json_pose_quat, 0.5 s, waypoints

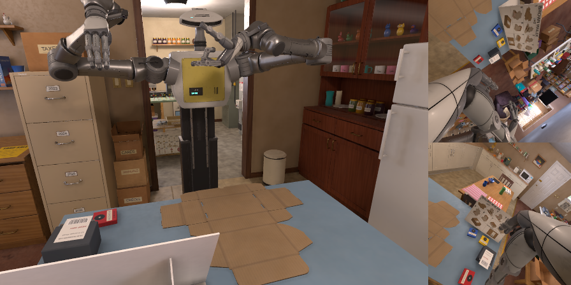R 511 -398 540, 0 0 -100, 100 0 0, 104, tips 9 -10 133, 25 112 135, 7 113 135, -11 113 131. L 573 -110 592, 11 -94 32, -11 31 94, 73, tips 9 10 133, 17 -111 135, 6 -48 81, -11 -43 71. Base. Camera 1384 -277 542, -92 24 -31, 25 97 -2
{"right": {"position": [0.511, -0.398, 0.540], "rotation": [0.002, -0.707, -0.707, 0.000], "gripper": 0.104, "thumb": [0.009, -0.010, 0.133], "index": [0.025, 0.112, 0.135], "middle": [0.007, 0.113, 0.135], "ring": [-0.011, 0.113, 0.131]}, "left": {"position": [0.573, -0.110, 0.592], "rotation": [0.810, 0.582, 0.011, 0.079], "gripper": 0.073, "thumb": [0.009, 0.010, 0.133], "index": [0.017, -0.111, 0.135], "middle": [0.006, -0.048, 0.081], "ring": [-0.011, -0.043, 0.071]}, "base": [0.000, 0.000, 0.000]}

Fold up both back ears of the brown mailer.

{"right": {"position": [0.510, -0.398, 0.540], "rotation": [0.001, -0.707, -0.707, 0.001]}, "left": {"position": [0.647, 0.010, 0.649], "rotation": [0.786, 0.124, 0.587, -0.153], "index": [0.017, -0.113, 0.135], "middle": [0.006, -0.048, 0.080], "ring": [-0.010, -0.043, 0.072]}}
